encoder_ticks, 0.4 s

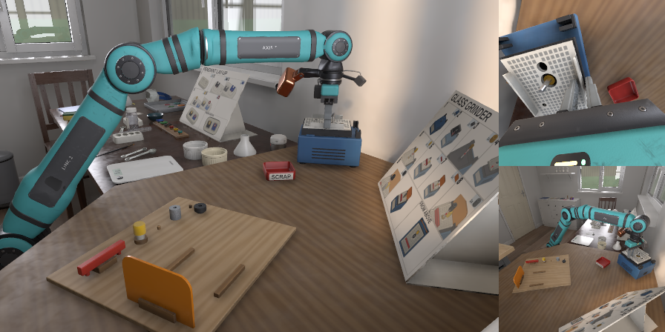R joints -26 32 58 0 90 -155, 877 396 134, 0 0 -100, 1 -100 0, 15. Base. Camera 884 -707 414, -21 91 -36, 98 22 0
1754,2414,2707,2050,3068,289,15,0,0,2048

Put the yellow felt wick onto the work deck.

1754,2415,2694,2050,3079,289,15,0,0,2048
